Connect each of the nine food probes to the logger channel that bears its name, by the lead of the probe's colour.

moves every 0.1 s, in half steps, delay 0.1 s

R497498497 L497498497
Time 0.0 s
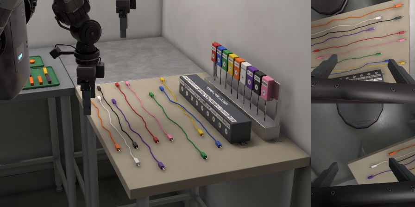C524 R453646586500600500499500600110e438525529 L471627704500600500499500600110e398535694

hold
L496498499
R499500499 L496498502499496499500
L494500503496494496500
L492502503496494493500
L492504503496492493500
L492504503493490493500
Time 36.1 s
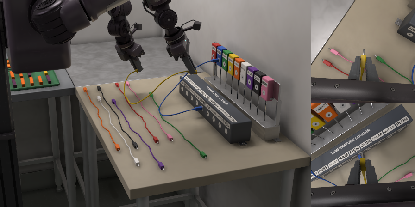C524 R534653678545589508492514401011e499557605 L485676740534588532568500427011e412582765

R550500581505466498500 L565496453500534500500
R555514572505466498500 L566500451500534500500
R555522555507468498500e501532528 L558502455500536500500
R546526537507470498500 L545504463498534499500
R531522521505478498500 L529502472499522497500
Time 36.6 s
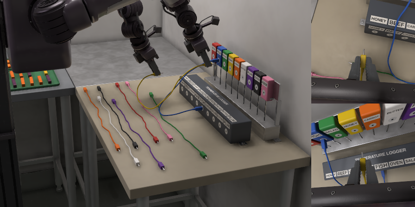C524 R549655698541588526523518404011e498563614 L503676728542589519540500408011e423582761

R516514508503488499500 L514500484501512498500
R506506500501494498500 L505498491
L499500496500502500500
hold
L498498499
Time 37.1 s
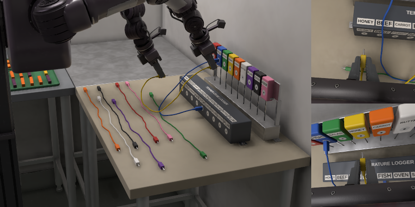C524 R553658700539587531532519407011e499567615 L506676725545588515531500405011e425582760

hold
hold
L501498498
hold
hold
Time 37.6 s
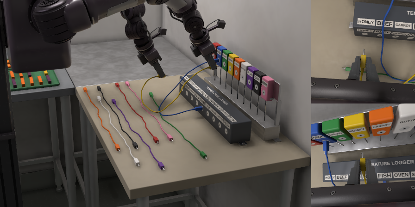C524 R553658700539587531532519407011e499567615 L507676725545588515532500405011e425582760

hold
R502502501 L504510499
R508506503 L512524502e520508492
R513510505 L521538505e527514488
R516510508 L527546507e531518485
R518508508 L523548506
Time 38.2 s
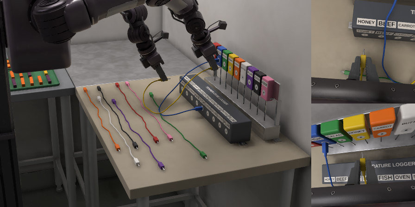C524 R555660701539587531531519407011e499569616 L510682726544588515532500405011e428584759

R517504506 L521544505
R514502503e498528512 L520530505
R512502502e499530510 L520516503
R509500499e497520509 L518506502
R504498499e495514513 L512500502
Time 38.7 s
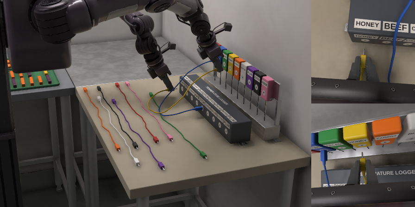C524 R559662704539587531532519407011e498574620 L516692728544588515532500405011e434589756

R506498500 L509498503
R508498501 L511498504
R512498502 L514498503
R515498501 L516498502
R520498503e490536524 L520498505
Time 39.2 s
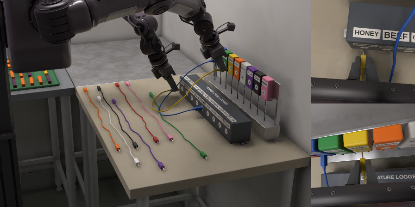C524 R563662705539587531531519407011e497577622 L520693730545588515532500405011e436589754

R528498505e482548532 L526498509
R535500508 L538498511
R540500512 L546498514
R535498510 L540498514
R529500508 L534498512
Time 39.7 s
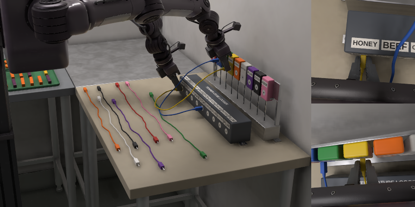C524 R567662706537588530531518407011e491587631 L524693731542589514531500405011e440590751

R511504500504502495500 L513498505
R493500495e543470443 L494498498
R493498495503500497500e528490461 L492498497
R497498497 L498498499
hold
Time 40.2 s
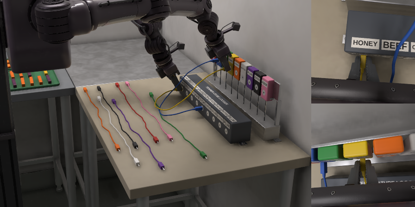C524 R567662706539587531531519407011e497584625 L524693731544589514531500405011e438590753

hold
R499498497500500500512 L500498500501498498512
hold
R499498497
hold
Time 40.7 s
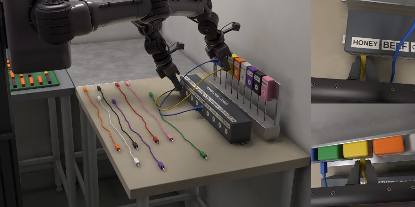C524 R567662706539587530531519407011e496584625 L524693731544588515532500405011e438590753

L499498497
hold
R496494492 L498496495
R493486489 L497492497
R490474486 L495486496
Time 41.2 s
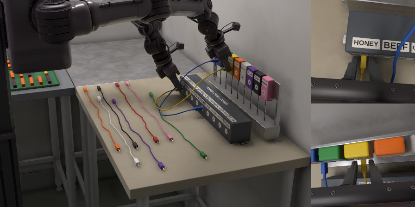C524 R567662706539587531531519407023e496584625 L524693731545588515532500405023e438590753

R482458473500504500500 L492478497500498500500
R472446458500508500500 L491470497500492500500e503484497
R466452439497520501500 L487464495500480500500
R464468426497530503500 L487462495500472500500
R465490418495534502500 L485464499502468501500
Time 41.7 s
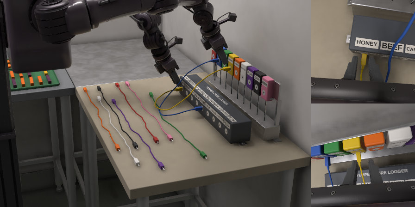C524 R561651698541587527524518405023e501574612 L522686730543588518539500408023e437587754

R468504415495534502500 L485464499502466501500
R473514414495534502500 L484466498500466500500
R475518413495536502500 L482466498500464500500
R476520411495536502500 L478466497500464500500
R478520412495536502500e505500474 L476468496500466500500
